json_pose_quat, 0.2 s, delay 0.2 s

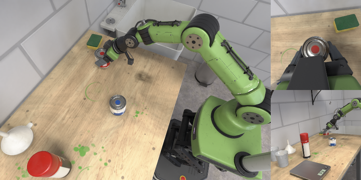R 668 -64 984, 67 9 -74, 14 -99 0, 78. Camera 357 382 1578, 13 -50 -86, -92 -38 8
{"arm": {"position": [0.668, -0.064, 0.984], "rotation": [0.024, -0.930, -0.064, -0.360], "gripper": 0.078}}

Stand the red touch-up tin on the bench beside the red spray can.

{"arm": {"position": [0.643, 0.036, 0.997], "rotation": [0.074, -0.914, -0.189, -0.351], "gripper": 0.064}}
